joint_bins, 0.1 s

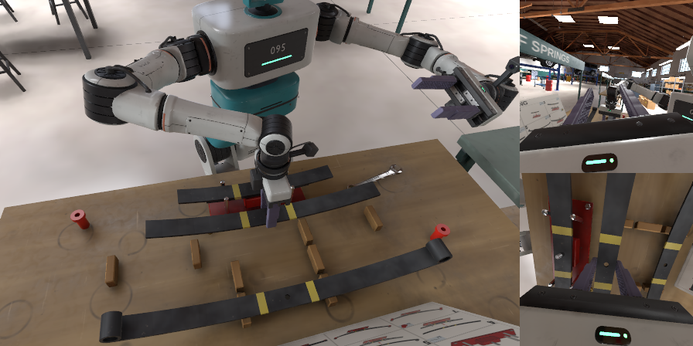R joints 115 45 -115 105 -75 79 -16, 453 -217 98, 0 0 -100, 95 -33 0, 45. L joints 81 40 -71 65 0 73 -68, 547 82 392, -13 -96 25, -94 20 28, 62. Torso joints 344. Base. Camera 795 -484 743, -54 37 -75, 54 84 3

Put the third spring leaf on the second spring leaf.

135 130 128 144 130 128 140 69 128 128 128 128 128 128 128 125 128 128 128 128
